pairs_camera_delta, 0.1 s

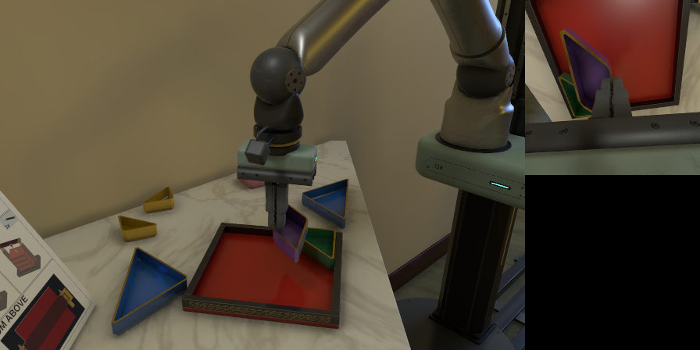R 22 69 721, 0 91 41, -97 -10 23, 2. Camera 449, -1 -92 -40

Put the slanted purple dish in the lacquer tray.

position x=+26 y=+20 z=-24 rotation rx=-0.3 ry=-2.7 rz=-1.2 grip=-2
